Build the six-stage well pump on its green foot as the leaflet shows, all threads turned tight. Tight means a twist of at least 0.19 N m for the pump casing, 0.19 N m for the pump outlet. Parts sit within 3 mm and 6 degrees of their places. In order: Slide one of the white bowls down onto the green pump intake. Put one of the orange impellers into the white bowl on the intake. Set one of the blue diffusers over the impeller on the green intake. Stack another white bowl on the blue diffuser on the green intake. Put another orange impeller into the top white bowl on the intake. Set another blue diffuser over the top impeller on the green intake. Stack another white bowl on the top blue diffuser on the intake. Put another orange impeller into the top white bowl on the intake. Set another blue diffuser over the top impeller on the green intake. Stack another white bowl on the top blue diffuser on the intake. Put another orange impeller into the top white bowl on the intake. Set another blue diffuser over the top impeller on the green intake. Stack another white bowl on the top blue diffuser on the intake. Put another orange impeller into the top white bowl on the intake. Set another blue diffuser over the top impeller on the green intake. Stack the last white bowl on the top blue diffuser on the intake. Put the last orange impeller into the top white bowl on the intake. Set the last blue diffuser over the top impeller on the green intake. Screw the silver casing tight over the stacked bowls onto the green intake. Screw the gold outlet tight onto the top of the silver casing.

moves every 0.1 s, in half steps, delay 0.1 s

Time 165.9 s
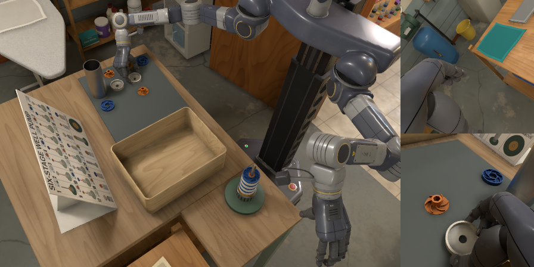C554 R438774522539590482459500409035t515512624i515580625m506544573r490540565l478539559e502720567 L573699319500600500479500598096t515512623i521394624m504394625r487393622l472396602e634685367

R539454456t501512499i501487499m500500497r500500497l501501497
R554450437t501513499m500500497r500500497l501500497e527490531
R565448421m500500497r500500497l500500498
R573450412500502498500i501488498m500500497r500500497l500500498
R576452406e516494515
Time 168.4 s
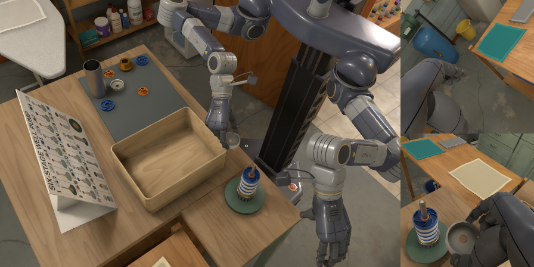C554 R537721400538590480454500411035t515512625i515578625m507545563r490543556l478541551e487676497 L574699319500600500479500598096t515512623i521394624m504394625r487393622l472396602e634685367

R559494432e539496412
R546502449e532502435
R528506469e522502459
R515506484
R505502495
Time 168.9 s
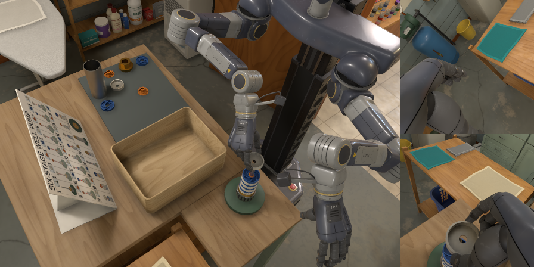C554 R549720384538590480454500411035t515512625i515578625m507545563r490543556l478541551e494676481 L574699319500600501479499598096t515512623i521394624m504394625r487393622l472396602e634685367

hold
R501500504500502500500
R501500504
hold
hold
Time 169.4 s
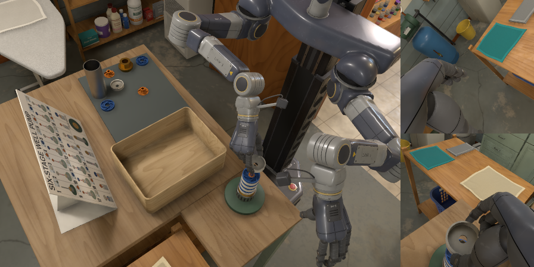C554 R550721384538590480453500412035t515512625i515578625m507545563r490543556l478541551e494676480 L574699319500600501479499598096t515512623i521394624m504394625r487393622l472396602e634685367

hold
R499498506
R497498506
hold
R501498504
R501498504
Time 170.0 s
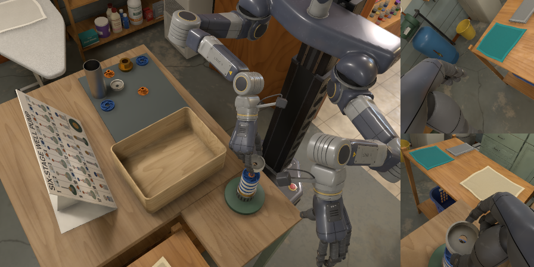C554 R550721384538590480453500412035t515512625i515578625m507545563r490543556l478541551e494676481 L574699319500600501479499598096t515512623i521394624m504394625r487393622l472396602e634685367

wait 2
R501500504
R501504504
R501510504
R501512504
R502514502
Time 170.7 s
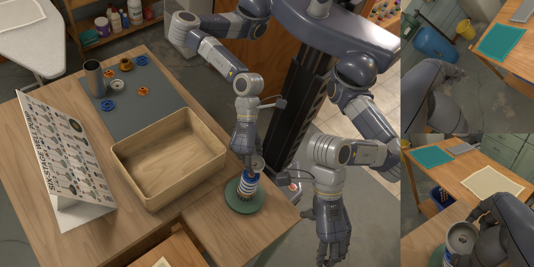C554 R550723384538590480453500412035t515512625i515578625m507545563r490543556l478541551e494677481 L574699319500600501479499598096t515512623i521394624m504394625r487393622l472396602e634685367

R500522502
R499532504
R501542504e496518497
R501548504e496520497
R501544504e499522494
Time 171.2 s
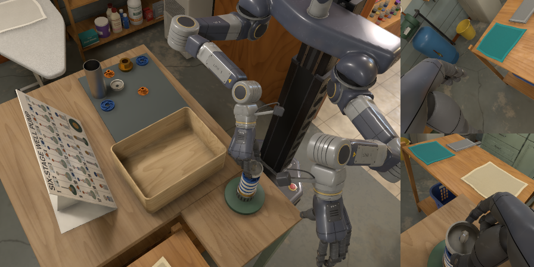C554 R550733384538590480453500412035t515512625i515578625m507545563r490543556l478541551e493681480 L574699319500600501479499598096t515512623i521394624m504394625r487393622l472396602e634685367

R500530502e499518496
R500516502e498508500
Re500504498
hold
hold
hold
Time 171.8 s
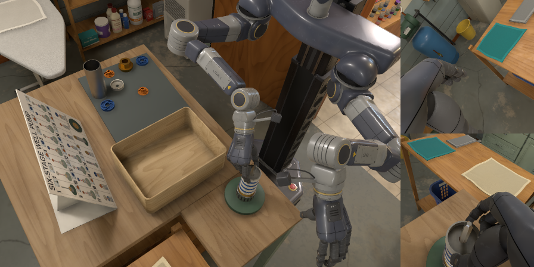C554 R550737384538590480453500412035t515512625i515578625m507545563r490543556l478541551e493683479 L574699319500600501479499598096t515512623i521394624m504394625r487393622l472396602e634685367

Rt500507500i501494500
R499496504t500501500i500499500
R499492504t500499500i500501500
R497488506t500497500i500503500
R488484512t500496500i500503500
R478480522t500495500i500506500m500499503r500499502l500499502
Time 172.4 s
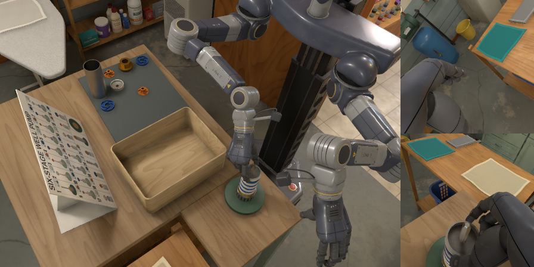C554 R549735385537590480453500412039t515509625i515582625m507545563r490543556l478541551e492682481 L574699319500600501479499598096t515512623i521394624m504394625r487393622l472396602e634685367

R462480540t500498500m500499507r500496504l500499504e477488547
R444484559500502500500i500503500m500498507r500499505l500499503e469488570
R431488579500506500500m500500506r500499503l501499505e462492597
R422492593500506500500m500500505r500501504e465498614
R418498601500508500500l501499504e473500625
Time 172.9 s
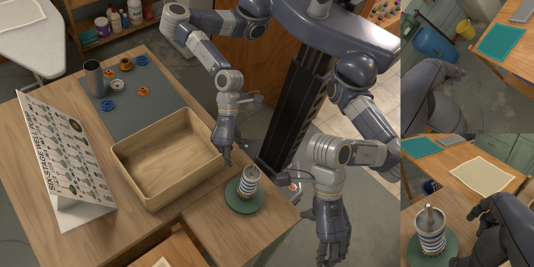C554 R532731402537590478450499414043t515507625i515586625m507543572r490541562l479540557e484680503 L574699319500600501479499598096t515512623i521394624m504394625r487393622l472396602e634685367

R420500603500510500500r500500503l500500502e484504631
R422504602502510498500l500500501e492524631
R420508601502512498500r500500502e502548631
R420512601500512500500r500499501e519542632
R420514601500510500500r500499501e534534626
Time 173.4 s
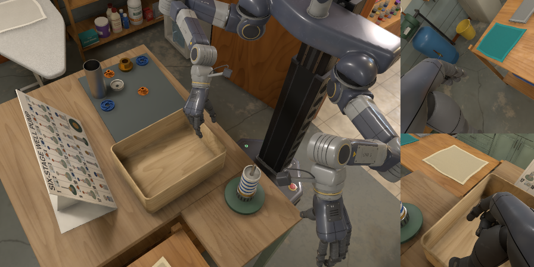C554 R510733429534590474441500419043t515507625i515586625m507543574r490541565l478539559e484687540 L574699319500600501479499598096t515512623i521394624m504394625r487393622l472396602e634685367

R422518602502510500500e545530620
R422522602502512500500e555532612
R423524600500512500500e563534601
R421526597500510500500e564536585
R423530598502510500500e563538568
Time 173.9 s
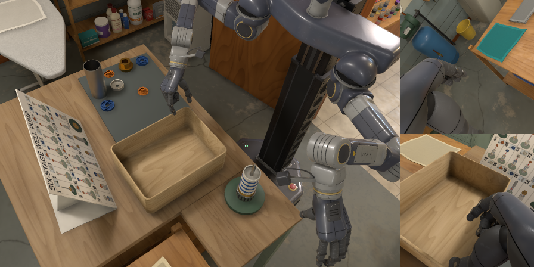C554 R488739457532590471433500426043t515507625i515586625m507543574r490540566l478539559e500696570 L574699319500600501479499598096t515512623i521394624m504394625r487393622l472396602e634685367

R423534598502510500500e562536560
R425536598502510500500e557538545
R425536598500512502500e554538536
R425538596500512502500
R425540596502510500500
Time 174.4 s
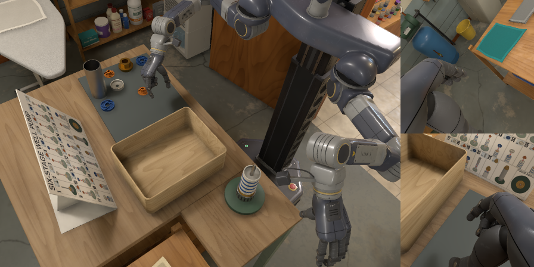C554 R466749483528590467425500434043t515507625i515586625m507543574r490540566l478539559e516708582 L573699319500600501479500598096t515512623i521394624m504394625r487393622l472396602e634685367

R428538593502508500500e521532506
R433538585502506500500e514524503
R444534571e505522497
R457526555500502502500e497518493
R473516536
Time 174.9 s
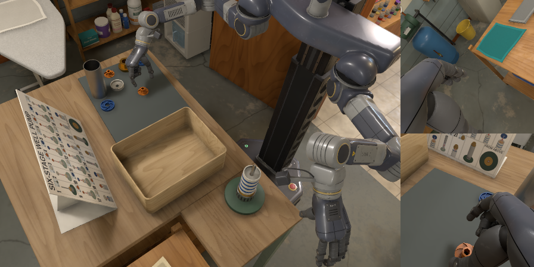C554 R449759504527590466422500438043t515507625i515586625m507543574r490540566l478539559e520715583 L573699319500600500479500598096t515512623i521394624m504394625r487393622l472396602e634685367

R486510522
R494504509
R500500502
hold
hold
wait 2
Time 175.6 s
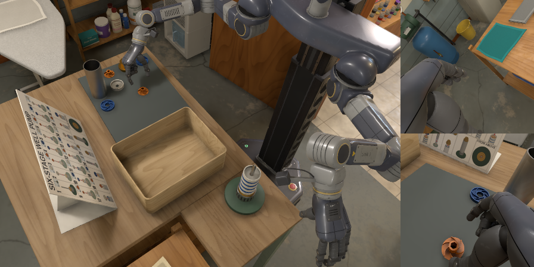C554 R447761507526590466422500438043t515507625i515586625m507543574r490540566l478539559e519716582 L573699319500600500479500598096t515512623i521394624m504394625r487393622l472396602e634685367

R504498499
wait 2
R502500500
hold
Rt500502500i500496500
R507506497t500510500i500489500
R511514494i500488500
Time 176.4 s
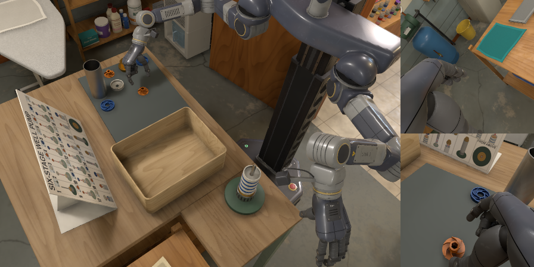C554 R448762507527590466422500438038t515510625i515582626m507543574r490540566l478539559e520717582 L573699319500600500479500598096t515512623i521394624m504394625r487393622l472396602e634685367

R511520496502502500500t500510500i500488500
R507522497t500509500i500494500
R507524497t500509500i500494500
R504524499t500501499i500495499
R504524501t500505498i501489498m500500498r500500498l500500499
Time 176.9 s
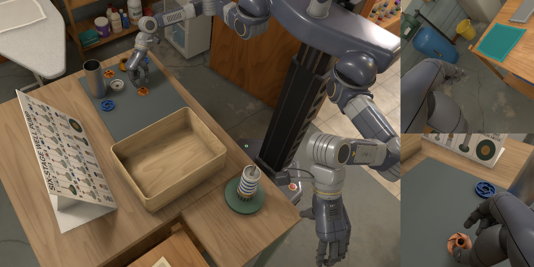C554 R449767505526591467421500438018t515523625i515570626m507543574r490540566l478539559e521719582 L573699319500600500479500598096t515512623i521394624m504394625r487393622l472396602e634685367

R502524500t500501500i500499500m499500500r500500501l501500500e499508496
R502520500t500506500i500497500r500501500e498504498
R502514500t500500501i500504501m500500502r500500501l500500501
R502508500t500501500m500500501
Rt500499500
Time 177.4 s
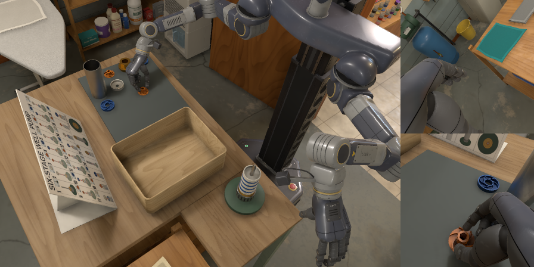C554 R449773505526591467421500438013t515527624i516566625m506543574r490540566l479539559e521722581 L573699319500600500479500598096t515512623i521394624m504394625r487393622l472396602e634685367

hold
Ri499500500
Rt500504500i500496500
Rt500509500i500491500
R502500500t500505499i500495499m500500499r500500499l501500499
Rt500501500i500497500m500501500r499500500l501500500
Rt500502499i500496499
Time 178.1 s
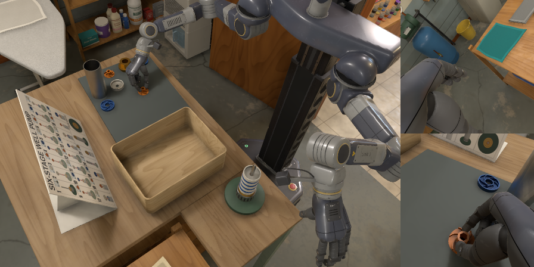C554 R449773505526591467421500438007t515531624i515562625m506543574r490540566l479539559e521722581 L573699319500600500479500598096t515512623i521394624m504394625r487393622l472396602e634685367

R505488497t501507498i501492498m500500498r500500498l500500499
R510474492t501512497i502489496m500500497r500500497l500500497
R520460479m500500497
R533450463500498500500m500500497r500500497l501501497
R547440444500496500500m500500497r500500497e489462506
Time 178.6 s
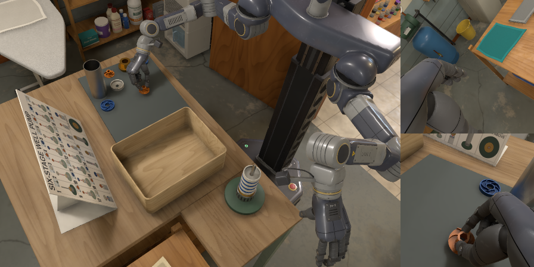C554 R452767502526591467421500438005t514532624i516560625m506544571r490540563l479539557e521719582 L573699319500600500479500598096t515512623i521394624m504394625r487393622l472396602e634685367

R560436430500494500500t502510497m500500497l501501498e481454503
R568438419500490500500m500500497r500501497l500500498e474456497
R570438415498488500500e467460490
R573442414498488498500m500500497r500501497l500500498e457456480
R573444414498488498500e451458471
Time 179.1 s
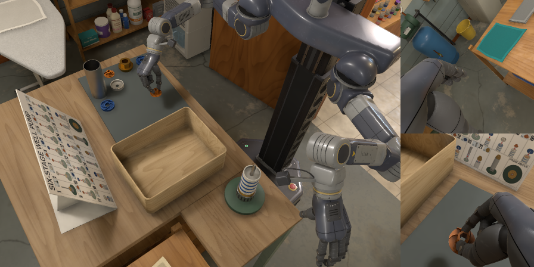C554 R469750481529591469427500432005t515533624i516560625m506544567r490541559l479540553e514706581 L573699319500600500479500598096t515512623i521394624m504394625r487393622l472396602e634685367

R573448412500488500500m500500497r500501498l500501498e445458466
R573450412500488500500e438456450
R573452412498488500500e439456444
R575452410498488500500m500501499r500501499l500501499e437452432
R575456410500488500500e436454415
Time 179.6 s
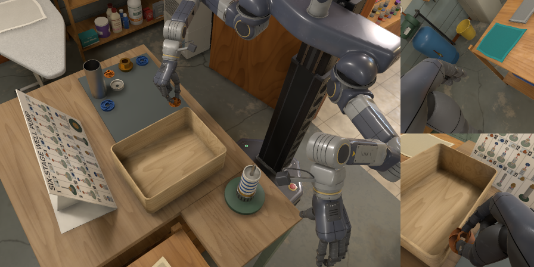C554 R489736456532591473435500424005t515533624i516560625m506544564r490542556l478541551e497693567 L573699319500600500479500598096t515512623i521394624m504394625r487393622l472396602e634685367

R575458410500488500500e440458404
R575460410498488500500e448462395
R576462408498488500500e451484389
R576464408498488500500e459494379
R578466409500488500500e473482373
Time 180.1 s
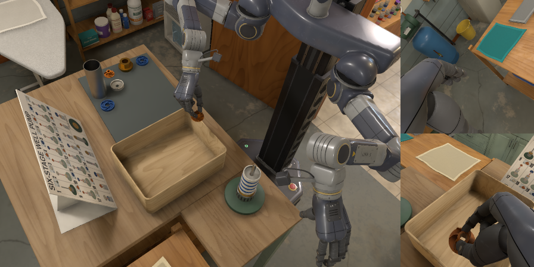C554 R510726431535591477445500417005t515533624i516560625m506545563r490542556l478542551e483685537 L573699319500600500479500598096t515512623i521394624m504394625r487393622l472396602e634685367

R578468407500488500500e486470375
R580472407498488500500e501472374
R580476407498488500500t503510497r499501500e513476376
R578480409498490500500e522484378
R575488412498492500500e532492384
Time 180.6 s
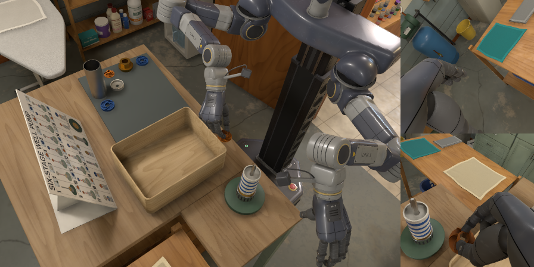C554 R532718404538591481454501411005t515533624i516560625m506545563r490543556l478542551e485678503 L574699319500600500479500598096t515512623i521394624m504394625r487393622l472396602e634685367

R570494417500494500500e538496393
R559502432500496500500e536502413
R546508449498498500500e530506436
R528510471e519506463
R515508486
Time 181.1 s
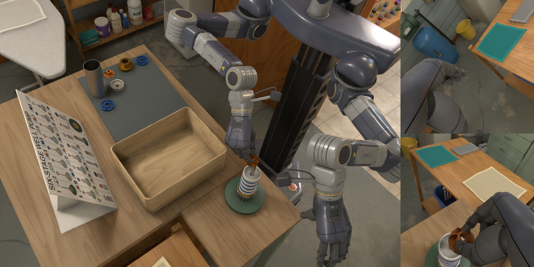C554 R548718385539591483459501409005t516533624i516560625m506545563r489543556l478542551e493677482 L574699319500600501479499598096t515512623i521394624m504394625r487393622l472396602e634685367

R507504495
hold
hold
R499498504
hold
hold
